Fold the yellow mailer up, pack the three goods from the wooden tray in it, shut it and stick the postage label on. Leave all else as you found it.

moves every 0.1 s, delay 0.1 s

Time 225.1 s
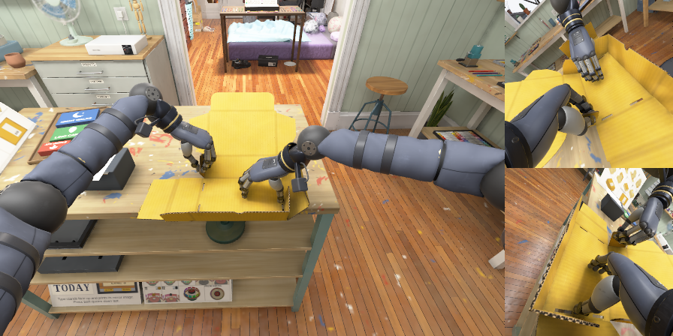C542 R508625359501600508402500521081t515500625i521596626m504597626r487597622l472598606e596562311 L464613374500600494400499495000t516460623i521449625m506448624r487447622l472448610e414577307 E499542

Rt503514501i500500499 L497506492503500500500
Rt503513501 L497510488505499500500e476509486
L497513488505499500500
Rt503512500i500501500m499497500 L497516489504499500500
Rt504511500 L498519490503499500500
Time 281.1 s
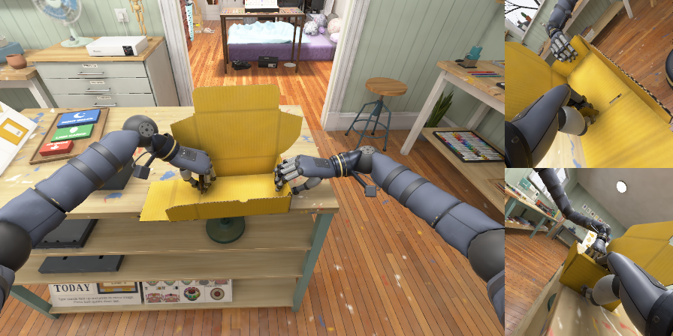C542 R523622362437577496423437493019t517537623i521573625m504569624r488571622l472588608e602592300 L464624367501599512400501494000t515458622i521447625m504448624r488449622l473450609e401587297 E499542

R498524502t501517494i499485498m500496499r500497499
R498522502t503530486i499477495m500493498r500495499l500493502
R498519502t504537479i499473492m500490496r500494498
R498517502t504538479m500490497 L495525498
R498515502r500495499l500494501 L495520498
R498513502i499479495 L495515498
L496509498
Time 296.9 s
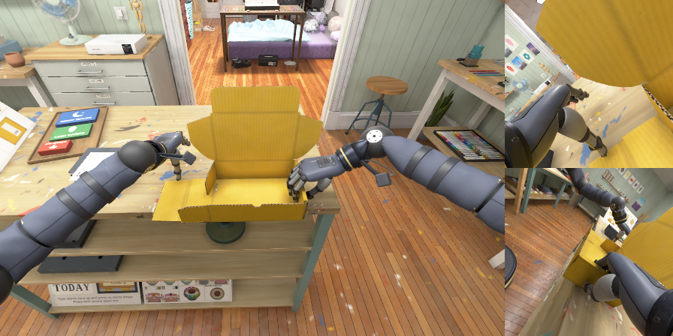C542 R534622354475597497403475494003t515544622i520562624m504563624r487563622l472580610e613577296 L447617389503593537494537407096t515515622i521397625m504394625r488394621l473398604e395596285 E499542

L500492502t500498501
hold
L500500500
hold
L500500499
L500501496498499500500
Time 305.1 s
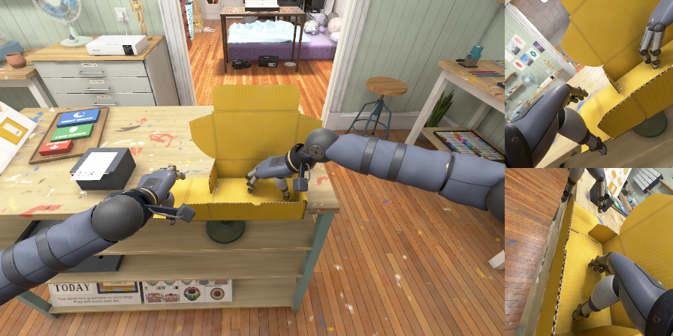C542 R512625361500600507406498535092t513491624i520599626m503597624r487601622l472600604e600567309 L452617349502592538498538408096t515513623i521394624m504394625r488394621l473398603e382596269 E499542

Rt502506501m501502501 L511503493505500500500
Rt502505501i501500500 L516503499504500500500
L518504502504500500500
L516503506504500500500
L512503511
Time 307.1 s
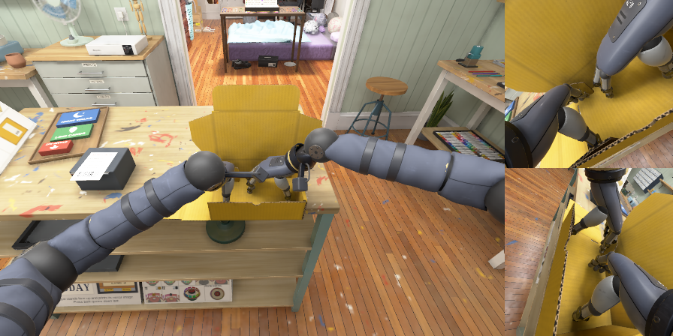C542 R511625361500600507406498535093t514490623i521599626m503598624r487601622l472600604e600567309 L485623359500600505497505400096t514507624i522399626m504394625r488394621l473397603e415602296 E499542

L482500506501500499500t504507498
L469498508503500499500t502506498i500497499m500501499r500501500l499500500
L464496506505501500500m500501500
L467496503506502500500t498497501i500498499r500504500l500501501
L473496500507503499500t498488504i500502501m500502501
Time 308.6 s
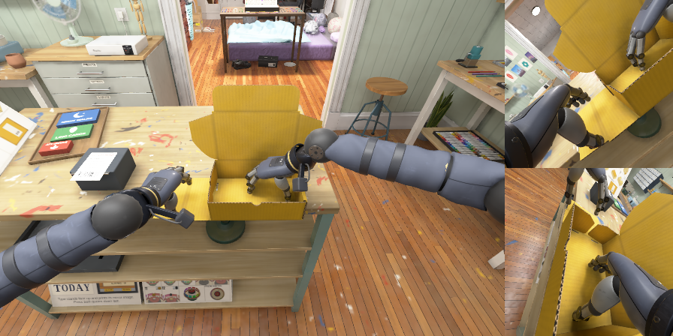C542 R512625361500600507406498535093t514490623i521599626m504598624r487601622l472600604e600568309 L455617350503592539485539409077t515499624i521408626m504407625r488407621l472405607e383598269 E499542

L488503488507503500500t500480500i500507501m500506500r500502500l500502501
L488503488507503501500t500498500i500505499m500504500r500504500l500503501
L491502490506502501500i500507499
L495502496i500501499
Li500505500
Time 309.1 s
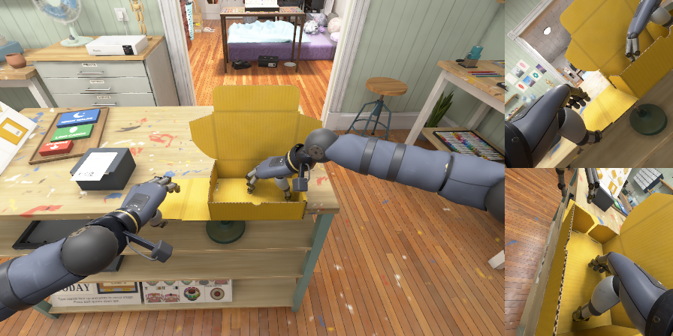C542 R512625361500600507406498535093t514490623i521599626m503598624r487601622l472600604e600568309 L449617342504586550480550416065t515491625i521410626m504413625r488413621l472410609e375593255 E499542

hold
Li500502500
hold
L500504504
L500515504
L499528504
L499530504500501500500e502508494
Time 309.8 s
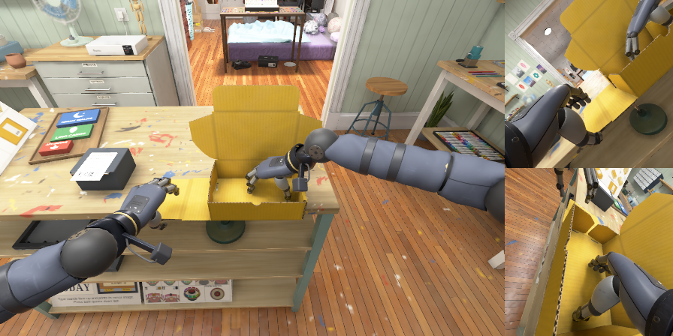C542 R512625361500600507406498535093t514490623i521599626m503598624r487601622l472600604e600568309 L449619342504586550480550416065t515493624i521413626m504413625r488413621l472410609e375594254 E499542

L500523506e502506498
L500515511
L500510515499500500500
L500507521
L501504526
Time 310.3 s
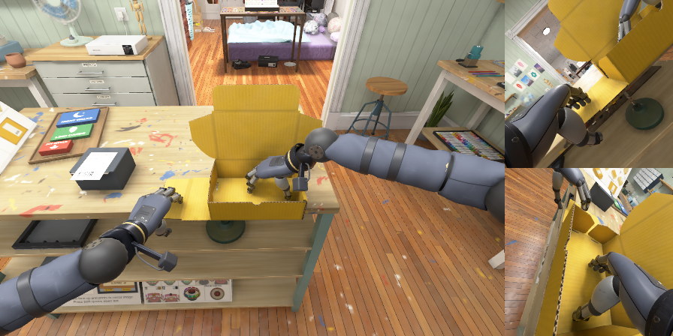C542 R512625361500600507406498535093t514490623i521599626m503598624r487601622l472600604e600567309 L449629345504586550480550416065t515493624i521413626m504413625r488413621l472410609e376597253 E499542

L500497520499502501500
L499487510500504503500
L499482503500507506500
L502481502500509508500
L505481502501511509500t499499500
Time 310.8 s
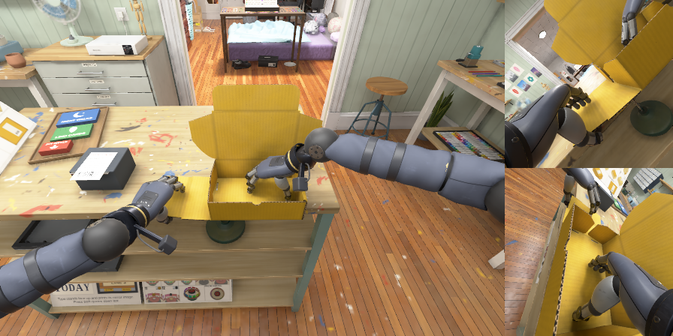C542 R512625361500600507406498535093t514490623i521599626m503598624r487601622l472600604e600567309 L449624352503587550472549417066t516494624i521413626m504413625r488413621l472410609e377595259 E499542

L507482501501513510500
L509484501500515510500
L512486501500516509500
L513488501499516508500t498498500
L514490501498517507500t498497500
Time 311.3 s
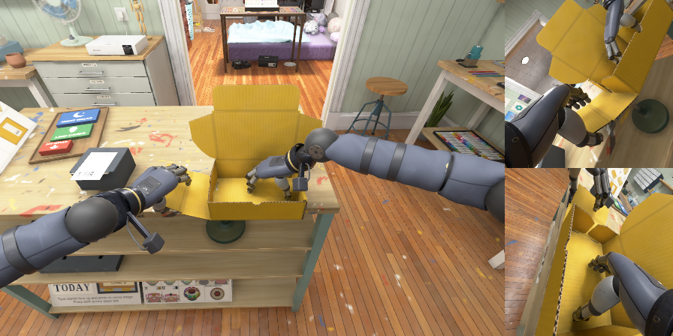C542 R512625361500600507406498535093t514490623i521599626m503598624r487601622l472600604e600567309 L453614351500586551445543428067t516495624i521413626m504413625r488413621l472410609e374586263 E499542

L515490501497517506500
L515490502497517505500
L516490504497518504500t498496500
L518491507496518503500e504482518
L519491508495518502500
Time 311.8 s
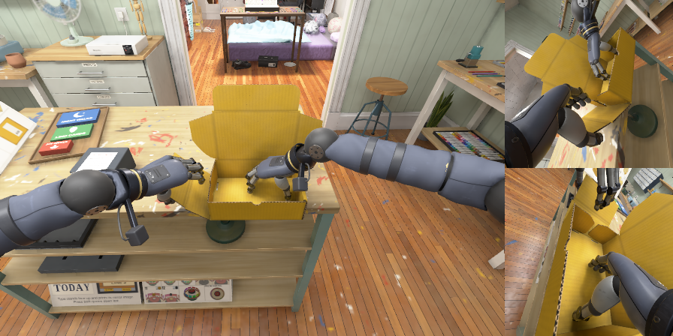C542 R512625362500600507407498535093t514490623i520599626m503598624r487601622l472600604e600567309 L461608349505588547421533448067t516495624i521413626m504413625r488413621l472410609e374577269 E499542

L519492509495518501500
L518494508494518500500
L517495509493517498500
L517497510492517497500
L517498509491517497500t500499500
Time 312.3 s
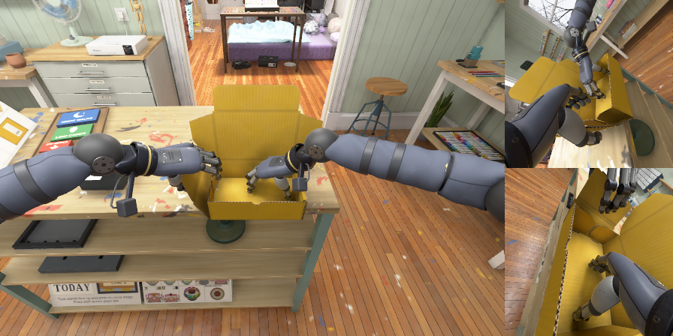C542 R512625362500600507407498536093t514490623i520599626m503598624r487601622l472600604e600567309 L471603351518592536408528474064t514492624i521413626m504413625r488413621l472410609e379572280 E499542

L516498508491516496500
L515499508491514495500
L510500507493509496500t501499501
hold
hold
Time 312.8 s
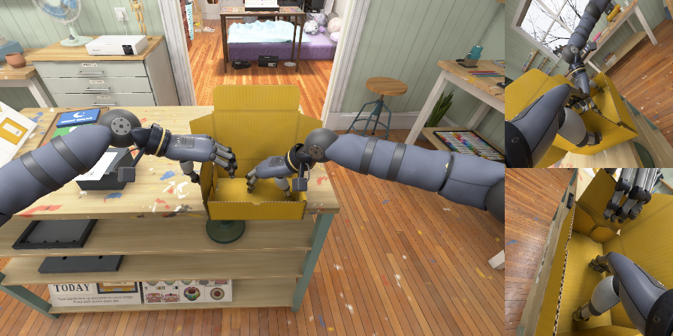C542 R512625361500600507407498536093t514490623i520599626m503598624r487601622l472600604e600567309 L479601352532593516406533494065t514493624i521413626m504413625r488413621l472410609e388576290 E499542

Lt500498500
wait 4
Lt501499499
L501504504
hold
hold
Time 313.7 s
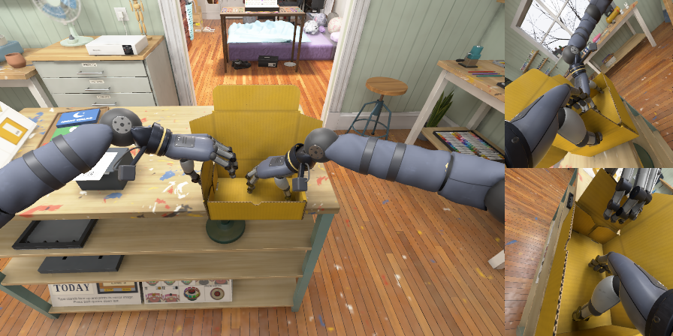C542 R512625361500600507407498536093t514490623i520599626m503598624r487601622l472600604e600567309 L479601353532593516406533494065t515493624i521413626m504413625r488413621l472410609e388576290 E499542

hold
L503503505498501497500
L506504506496503495500
L506503508494503493500t500499501
L506502508494503491500
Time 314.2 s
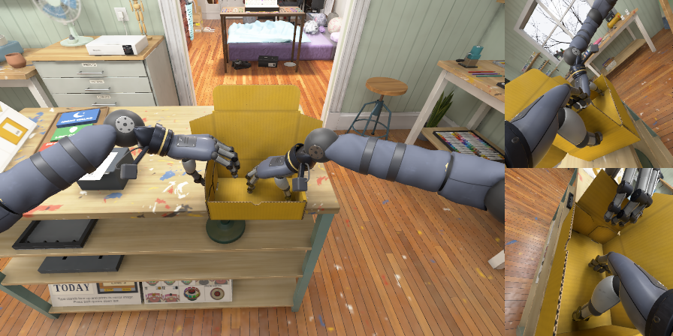C542 R512625362500600507407498536093t514490623i520599626m503598624r487601622l472600604e600567309 L481601353537592512407538495065t516493624i521413626m504413625r488413621l472410609e390578291 E499542

L506503509494503491500
L507505509494503492500t499495501
L508508509496502494500
L509511508498501496500t497490500
L509514508499500496500t496488500
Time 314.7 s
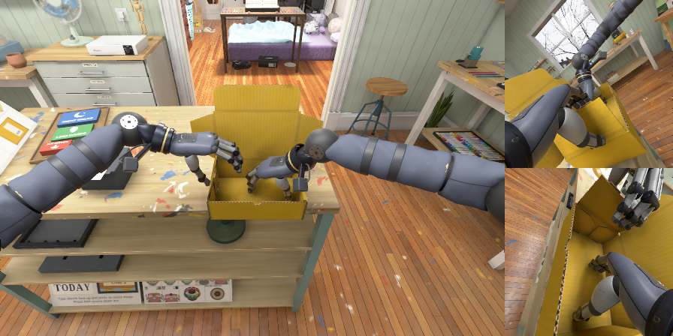C542 R512625362500600507407498536093t513490623i520599626m503598624r487601622l472600604e600568309 L483601356549587502413549495073t519501624i521413626m504413625r488413621l472410609e395582294 E499542

L508516508500500496500t495486500
L508515507500501496500t493485500
Lt491485500
Lt490484500
Lt489484500
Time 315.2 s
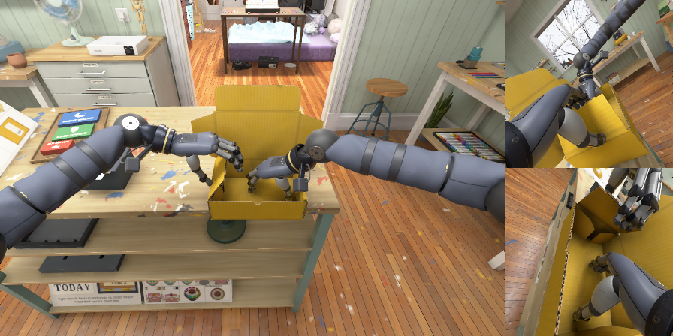C542 R512625362500600507407498536093t513490623i520599626m503597624r487601622l472600604e601568310 L483601357550586502414550495070t520498624i521413626m504413625r488413621l472410609e396584295 E499542

Lt488483500
Lt488482500
Lt487481500
Lt487479500
Lt486479499
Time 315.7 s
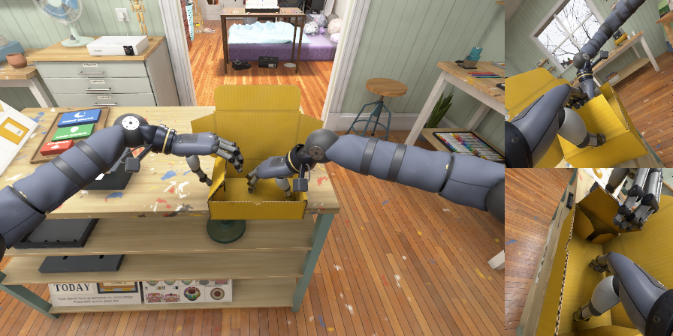C542 R512625362501600507407498536093t513490623i520599626m503598624r487601622l472600604e601568310 L483601357550587502414550494070t519498624i521413626m504413625r488413621l472410609e396583295 E499542

Lt486478499
Lt485477498
Lt485476498
Lt485476498
Lt484475498
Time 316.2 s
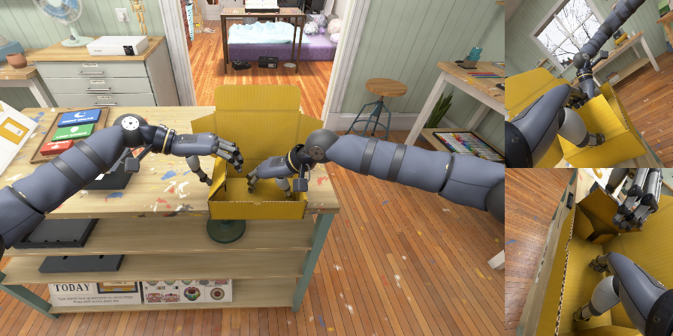C542 R512625362501600508407498536093t513490623i520599626m502598624r487601622l472600604e601568310 L483601356550587502413550494069t518497624i521413626m504413625r488413621l472410609e396583294 E499542

Lt484475497
Lt484474497
Rt503505502 L509512506e503506500
L504509503501501498500t490476497
L499505501501501499500t493478497
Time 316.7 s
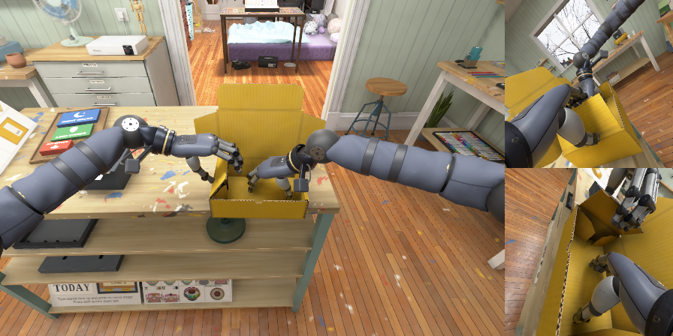C542 R512625362500600508407497536096t512488622i519600625m502598624r487601622l472600604e601568309 L483602356550587502413550494063t509492624i521413626m504413625r488413621l472410609e395583294 E499542

L498502500500501499500t495480498
L498499500500502500500t500486499
R502523498 L498495500500501502500t502491499
L500494502500501502500t504496500
L503498503t505501501
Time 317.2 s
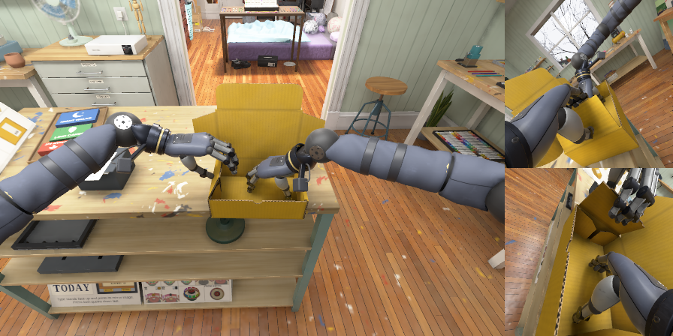C542 R512625362500600507407497536096t512488623i520600625m503598624r487601622l472600604e600568308 L480600354547588502412547495049t504477623i521413626m504413625r488413621l472410609e392581292 E499542

L505502504499500500500t506505501
L507503503t508507501
L508504503t510508501
L508505503t510508501
L507505503t509507501
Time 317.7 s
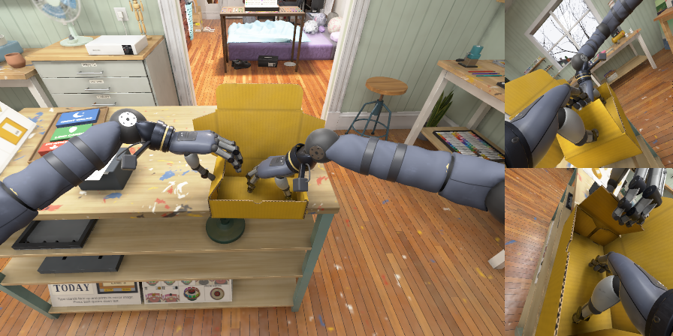C542 R512625362500600507407497536096t512488623i520600625m503597624r487601622l472600604e600568309 L483599354547588502412547495059t511487624i521413626m504413625r488413621l472410609e393580293 E499542

L507507503500500498500t508505501
R502523497 L507509503500500497500t507503500
L507511503499500496500
L506514504498500496500
L504515504499500496500
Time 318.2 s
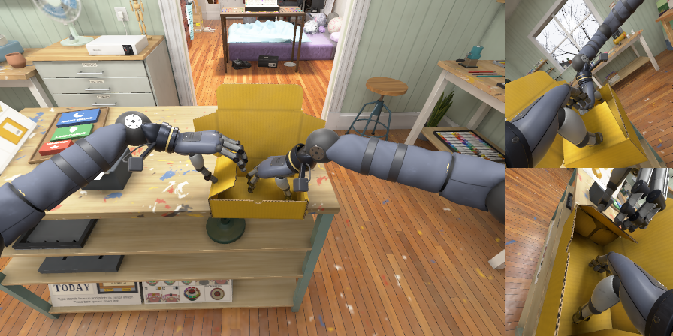C542 R512625362500600508407497536096t512488623i520600625m503597624r487601622l472600604e600568309 L486600355549587503413550495066t515494624i521413626m504413625r488413621l472410609e395582294 E499542

L503514503
L502511503499500498500t503500501
hold
Lt500503501
Lt498503500
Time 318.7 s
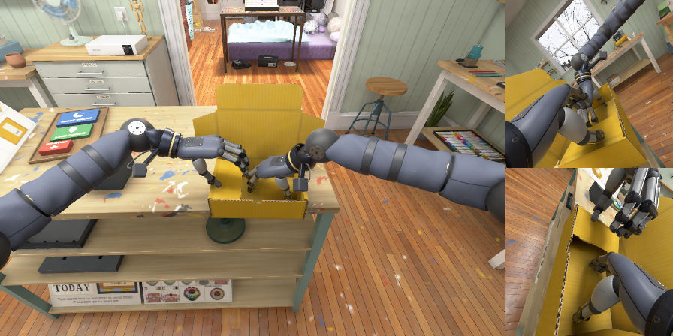C542 R512625362500600507407497536096t512488623i520600625m503598624r487601622l472600604e600568309 L487603355552585502415552495063t520491625i521413626m504413625r488413621l472410609e396585294 E499542

Lt497504500
hold
L499505503t496503499r500502500l500503500
L499506503500500502500t497497499i500502500m500501500
L498507503500501504500t497493499i500504500m500503500r500504500l500504500
L498506503500501504500t498490500i500507500m500505500
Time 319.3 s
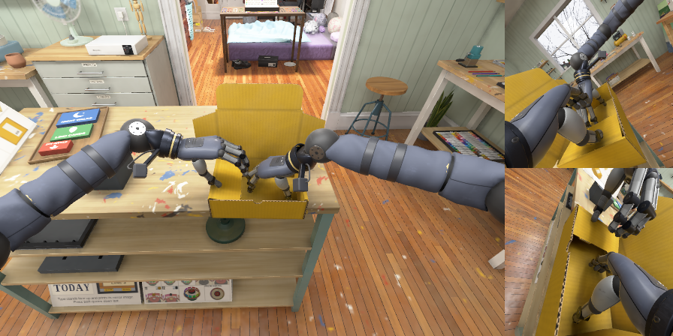C542 R512625362500600508407497536096t512488623i520600625m503598624r487601622l472600604e600568309 L487603355550586502414550495060t517488624i521414626m504413625r488415621l472413609e396585294 E499542

L498506503499501504500t498494500m500505500r500505500l500504500
L499506502499501504500t499493499i500507499m500506499
L499506502500501505500t499497500m500506500r500505500l500504500e499492502
L499505503500501505500t500494499i500507499m500506499
L498504504499500505500t500498500i500504500m500504500r500504500l500504500
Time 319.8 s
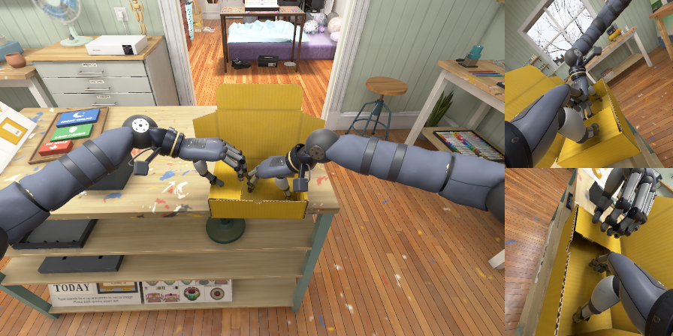C542 R512625362500600507407497536096t512488623i520600625m503598624r487601622l472600604e600568308 L486605354543590501410543497038t516476623i521424625m504422625r488421621l472419609e396582295 E499542

L499505504499500505500t500495499i500505500m500504500
L499505505500500506500t500499500m500503500r500504500l500505500
L499505507500500506500t500496500i500504500m500504500
L498504508500500507500t499500501i500502500r500505500l500505500
L498504507499500507500t499498500i500504500m500504500
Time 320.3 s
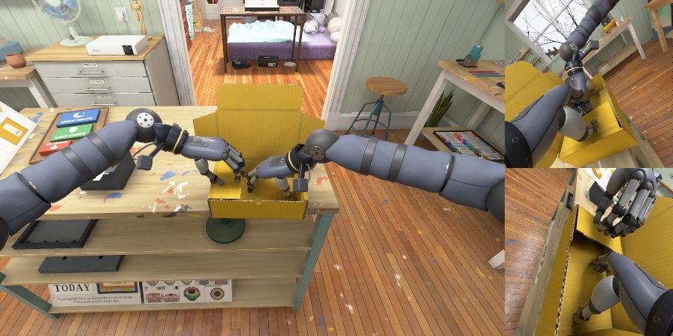C542 R512625362500600507407497536096t512488623i520600625m503598624r487601622l472600604e600568309 L485606355533594501406533497024t517469622i521430625m504428625r488426621l472425609e397578297 E499542

L498504507499500507500t499501501i500502500r500505500l501504500
L498505507500500507500t499498500i500504500m500503500
L499505508500500507500t499501501i500502500m500502500r500505500l500505500
L499505508500500507500t499498500i500504500m500503500
L499505507499500508500t497510503i500498501m500500501r500499500l500499500
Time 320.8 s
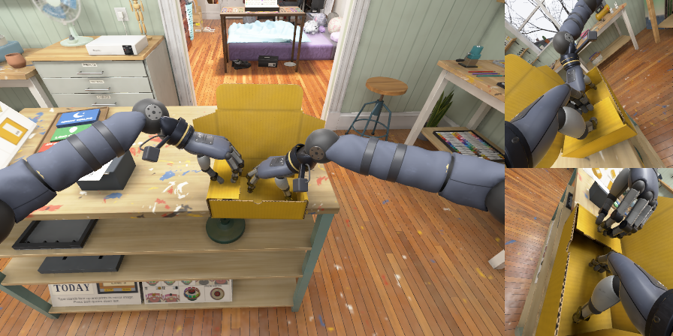C542 R512625362500600508407497536096t512488623i520600625m503598624r487601622l472600604e600568309 L484607357520598500402520497016t517465622i521435625m504432625r488433621l472431609e400574300 E499542

L499504505499500511500t497513503l500498500
L499504504500500514500t496518503i500494501m500496501r500495500l500495500
L497505504500500516500t497518502i500496500m500497500e510480509
L497506504499500515500t497519501i500496500m500496500r500496500l500496500
L496507504499500511500t498518501i500496500m500497500r500497500l500497500
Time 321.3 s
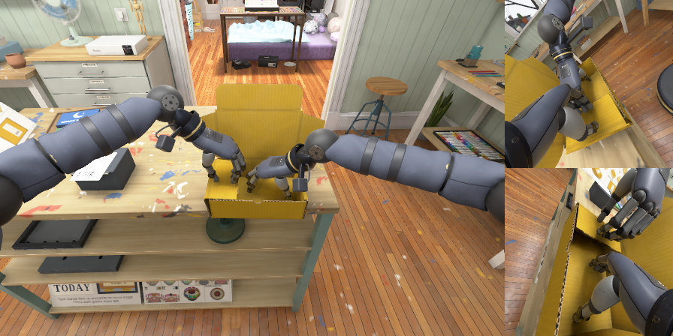C542 R512625362500600507407497536096t512488623i520600625m503598624r487601622l472600604e600568309 L482607358496600500400496497031t515476625i521430626m504430625r488429621l472427609e404566305 E499542

L496507503500500506500t499513500i500496500m500496500r500496500l500496500
L494507503500500501500t501502500i500496500m500496500r500496500l500496500
L494509504499500497500t501494500i500497500m500497500
L494512504499500493500t501492500i500498500m500498500
L494515503500500490500t501496500i500501500r500499500l500499500
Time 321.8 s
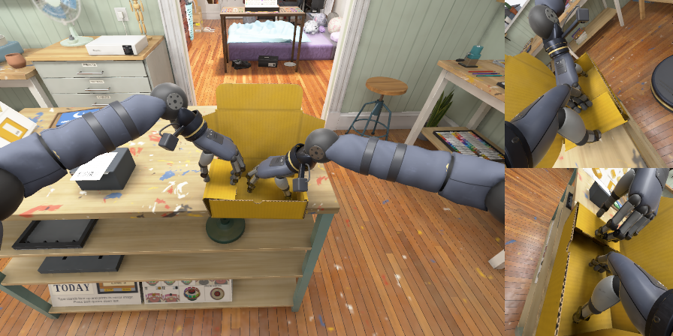C542 R512625362500600508407497536096t512488623i520601625m503598624r487601622l472600604e600568309 L481608358493600500400493497050t514488625i521423626m504424625r488424622l472422609e406564306 E499542

L495522503499500490500t501492499i500504499m500502500
L497527503499500492500t502488498i500507499m500504499
L499527503t502487499i500507499m500505499r500507500l500507500
Lt501489499i500504500
Lt500494500i500504500m500504500r500507500l501507500
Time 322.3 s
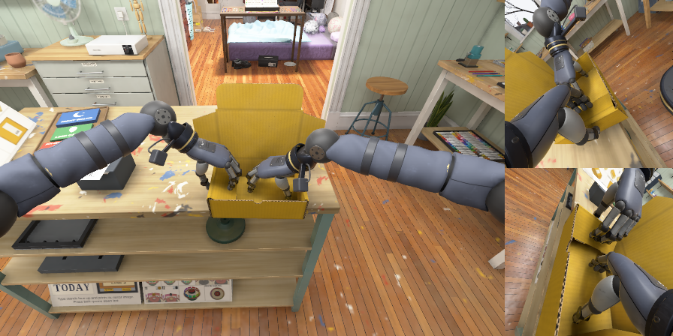C542 R512625362500600507407497536096t512488623i520600625m503597624r487601622l472600604e600567308 L480614358505600500400505497039t515481624i521428625m504426625r488427622l472425609e401571302 E499542

L500502503499500499500t500497500i500503500r500504500l501504500
Lt500498500i500502500r500503500
Lt500499500
Lt500500501i500499500r500501500
L501507503500500505500t500499500i500499500r499500500
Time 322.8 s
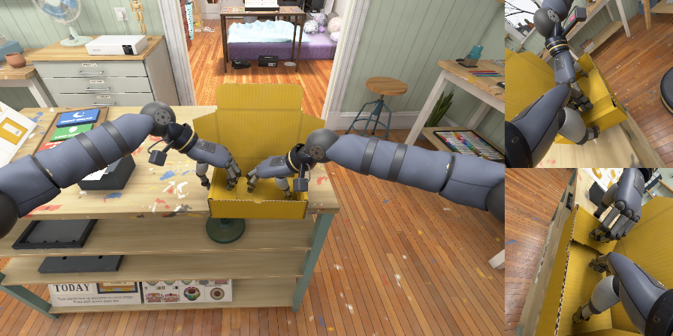C542 R512625362500600507407497536096t512488623i520600625m503598624r487601622l472600604e600568308 L480614358506600500400506497037t515481624i521430625m504428625r488432622l473431609e401572302 E499542

L501513503499500512500i500498500m500499500l500496500
L501518503499500515500t500496500r500494500l500494500
L500520503499500514500t500498500m500500501r500497500l500498500
L498517503500500510500t501491499i500503500m500501500r501501500l500503500
L497513503500500506500t502478495i500511498m500506499r500503499
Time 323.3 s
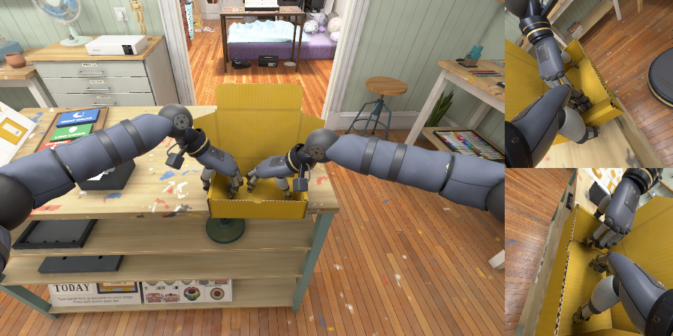C542 R512625362500600507407497536096t512488623i520600625m503598624r487601622l472600604e600568309 L479621358486599499401485497038t515480624i521428625m504427625r487428622l473427609e406569305 E499542

L497508503t504465488i499518495m500511497r500505499
L498505503499500501500t504461483i499521493m500512496r500506499
L499504503499500501500i499519493m500509496
L500504503t505463483i500522492m500512496r501505499l500504500
L502503503500500501500i500520493m500509498r500505499l500505500
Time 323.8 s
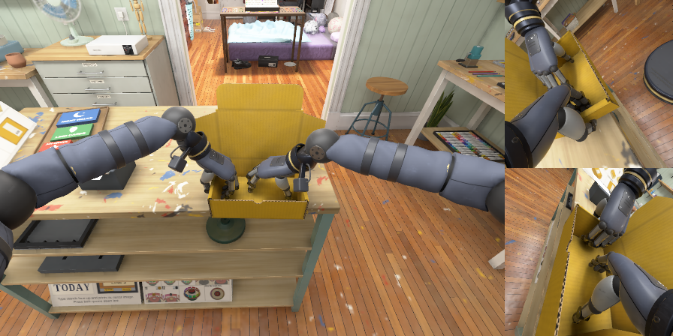C542 R512625362500600508407497536096t512488623i520600625m503598624r487601622l472600604e600568309 L477623358480598499402480496013t515466621i520439623m504437622r488436621l473430609e408569306 E499542

L503503502t504468484m500507499l500506500e501497501
L504503502t504468484i498515495m500506500l500506500e501497501
L503504502499501500500t504467483m500506498r500502500l500505500
L502504502t504466482i499517493m500507497l500504500
L501505503499500501500m501508497r500502500
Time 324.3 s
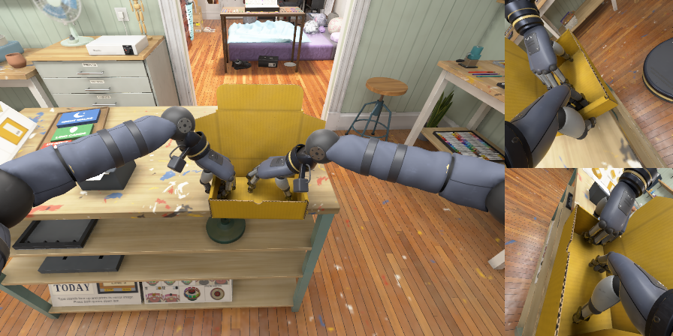C542 R512626362500600508407497536096t512488623i520600625m503597624r487601622l472600604e600568309 L476623358479598499402479497004t515462622i520444623m504442623r488440620l472439609e407568306 E499542

L500505503499500499500r500502500
L499504502500500496500
L498503502500501494500m500508496r501502500
L498503502499501494500
L499503502499500495500t503467482m500509495r500504499
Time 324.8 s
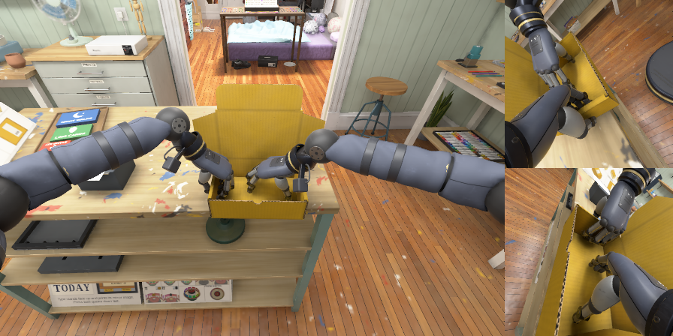C542 R512625362500600507407497536096t512488623i520600625m503598624r487601622l472600604e600568309 L475623359485599500401485497004t517462622i526444624m505442623r488441621l472441609e405569305 E499542

L498503502
hold
L499503502
Lt503468483i494518491m500510494r501505498
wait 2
L499503502499500499500
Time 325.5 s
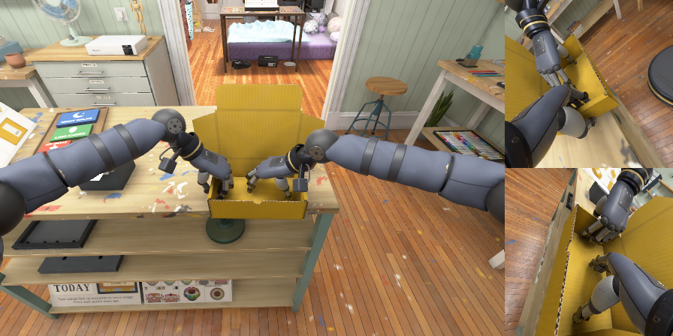C542 R512625362500600507407497536096t512488623i520600625m503598624r487601622l472600604e600568308 L475623358488599500401488496003t517462622i528444624m504442623r488442621l472441609e404571304 E499542

L499503502499501498500i492519491m501510495
L498502501499501497500
L498502502500500496500t502475489i494517492m501508496r500503499
L499502503500500496500t502492497i502506497m500503498r500501500
L499502503500500497500t502501500i505500500m499500500r500499500l500499500
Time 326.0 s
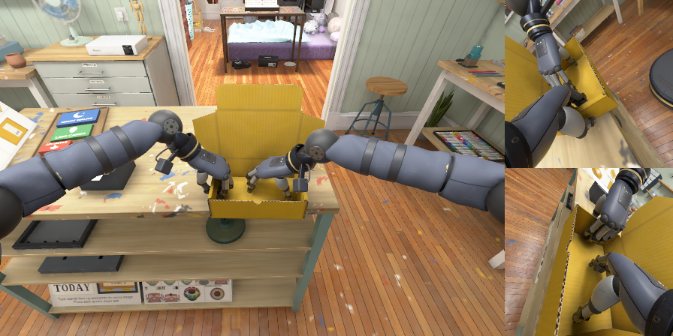C542 R512625362500600507407497536096t512488623i520600625m503598624r487601622l472600604e600568309 L475622358492600500400492497004t515462622i523443624m505442623r488441621l472441609e403572303 E499542

L498502503499500497500t501502500i503499500m499498500r500498500l500498500
L498502503499500496500t501501500m499500500r500499500l500499500
L498502503500500496500t501501500i501499500m500499500r500499500l500498500
L499501503500500496500t500505501i500496500m500496500r500496500l500493500
L498500502500500491500i499496500m500495500r500497500l500493500
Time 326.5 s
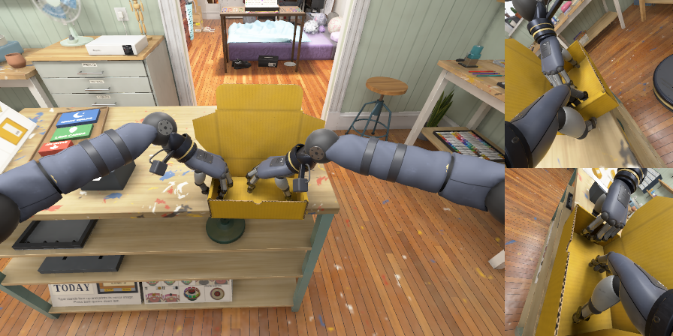C542 R512625362500600507407497536096t512488623i520600625m503598624r487601622l472600604e600568308 L475622358499600500400499497009t517464622i528441624m504439623r488439621l472439609e401573301 E499542

L497498502500500485500
L496497503500500482500t499503501i497498501m500500501r500499500
L496497504499500481500i497498501m500500502r500498500e490516487
L496499503499500481500t499502501i497499501e492516488
L497500503500500481500i497499500m500499501
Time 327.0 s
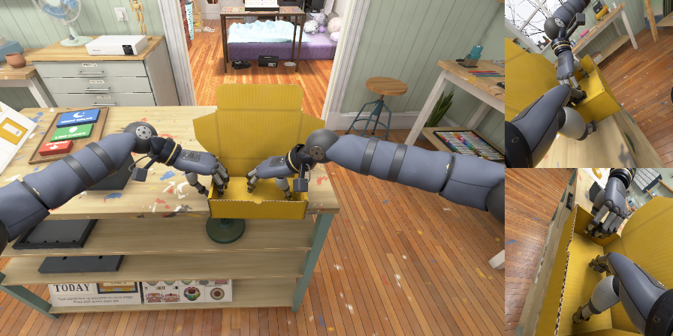C542 R512625362500600507407497536096t512488623i520600625m503598624r487601622l472600604e600568308 L475620358527596500404527497019t515470624i524436625m504436625r488435621l472432609e396580296 E499542

L497501503500500481500t500501500i497499500
L496502503499500481500t500501500m500499500r500499501
L496502503499500481500
L496502504500499483500
L496502504500499489500
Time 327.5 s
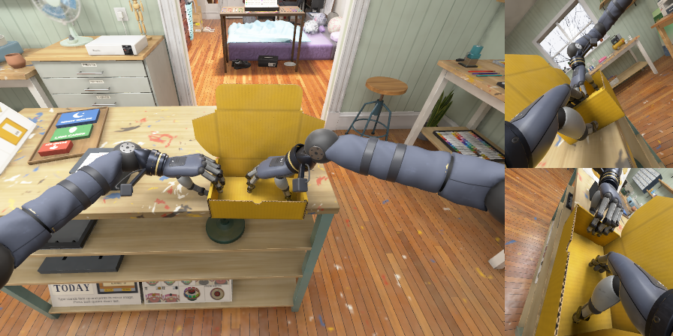C542 R512625362500600507407497536096t512488623i520601625m503598624r487601622l472600604e600568308 L475618358559581501419559498022t515472624i521435625m504434625r488433622l472429609e395591290 E499542

hold
Ll501505499
L495502503r500503500l500502499
Lt501492498i500505499m500502499r500507500
Lt501484496i500509498m501504499l500502500
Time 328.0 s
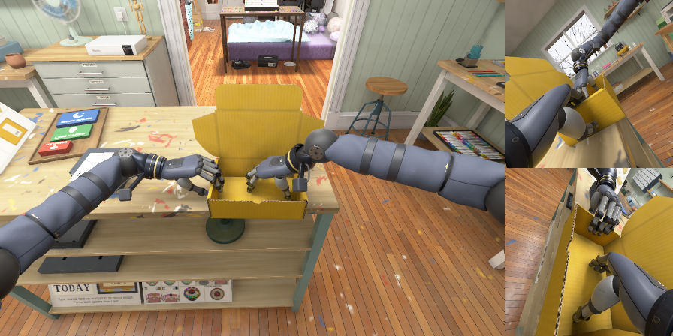C542 R511625362500600507407497536096t512488623i520601625m503598624r487601622l472600604e599568309 L474618358563577501423563499022t515472624i521434626m504434625r488435622l472427609e396594289 E499542

L497502504t502477492i499513496m501506498l500502500
Lt502476491i499515495m500506498r500506498l500503500
Lt504465482i499521492m500508497r501507497l500504500
Lt505463480m500507497r501507497l501505500
Lt505462480i499520493m500507497r501507497
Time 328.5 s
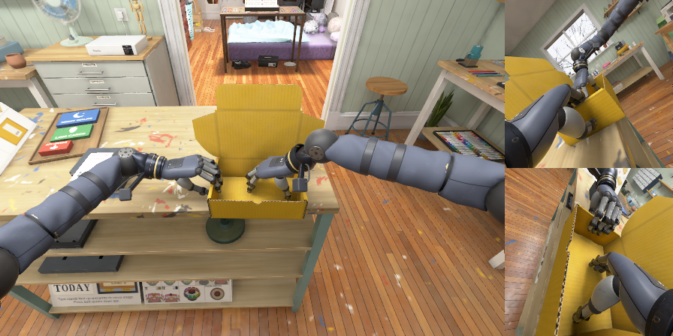C542 R512625362500600507407497536096t512488623i520601625m503598624r487601622l472600604e600568309 L475619358562578501422562499011t515466623i521439624m504441623r488439622l472427609e396594289 E499542

hold
Ll500505500
hold
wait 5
L496503504
L496506504
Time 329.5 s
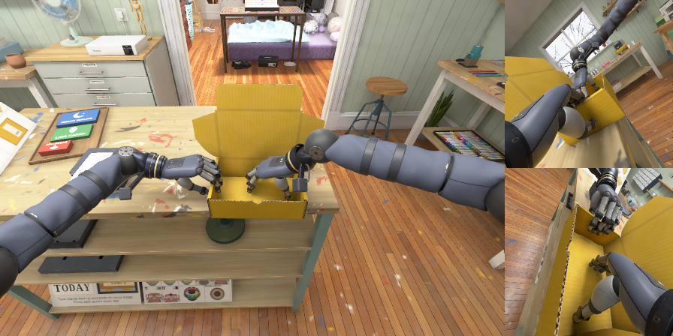C542 R512625362500600507407497536096t512488623i520601625m503598624r487601622l472600604e600568309 L474618358561579501421561499010t515465623i520439624m504441623r488439621l472427609e396594289 E499542

L496510504
L497514504
L497517504
L497521504t505463479i500521492m501507497r501506498l501504500e501507497
L497524504
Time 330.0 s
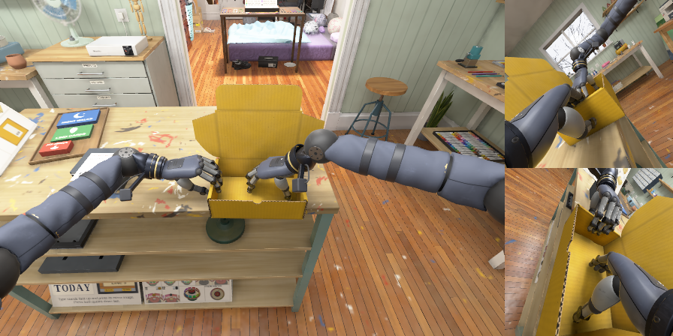C542 R512626362500600508407498536096t512489623i520601625m502599624r487601622l472600604e599568309 L474619359562578502422562500010t515464622i520438624m504441623r488439622l472427609e396594290 E499542

Lt505464480r500506498l501503500
hold
L498522503
Lt504466481r501507498l500503500
hold
